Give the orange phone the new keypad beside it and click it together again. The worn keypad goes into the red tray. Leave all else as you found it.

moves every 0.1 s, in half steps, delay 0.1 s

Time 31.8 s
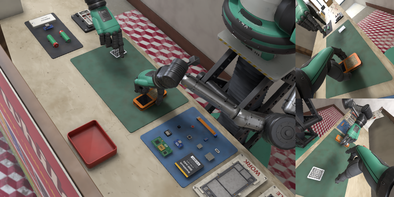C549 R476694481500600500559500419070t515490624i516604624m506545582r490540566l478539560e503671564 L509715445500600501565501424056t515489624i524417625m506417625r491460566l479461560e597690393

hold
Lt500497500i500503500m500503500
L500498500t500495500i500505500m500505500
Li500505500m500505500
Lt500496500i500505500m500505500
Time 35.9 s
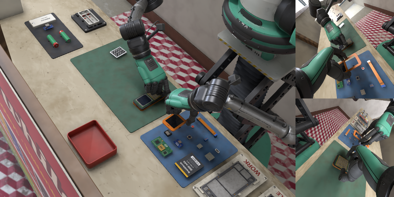C549 R513714449500600501565500424025t516519607i516575608m506544574r490540566l478539560e505687545 L531703415499600501565501424045t515484624i524424625m506424625r490457557l479459552e622683379

R507518495508498491500
R505516497506498492500
R501512498
R500508500
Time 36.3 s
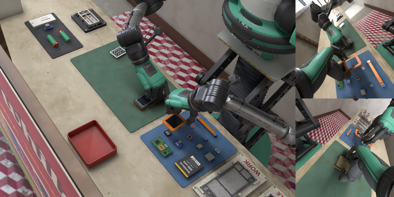C549 R515718448506600506566500425025t516519607i516575608m506544574r490540566l478539560e505689542 L531703415500600501565501424045t515484624i524424625m506424625r490457557l479459552e622683379

hold
R502502501
hold
Rt501500500
Rt500502500i500497500
R500500500t501504500i501495500
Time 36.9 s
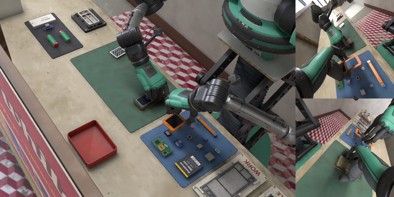C549 R515718448506600506566500425025t516519606i516574607m506544574r490540566l478539560e506689542 L531703415499600501565501424045t515484624i524424625m506424625r490457557l479459552e622683379

hold
Rt500501500i500500501
Ri500498499m500500499r500500499l501500499
Rm500500497r500500497l501500498
R500500500t500502499i500497499
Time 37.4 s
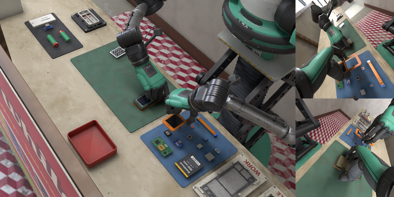C549 R515718448506600506566500425023t517520607i517572608m506544574r490540566l479539559e506689542 L531703415499600501565501424045t515484624i524424625m506424625r490457557l479459552e622683379

Rm500500497r500500497l500500497
Rt500502499m500500497r500501498
Rr500501498
hold
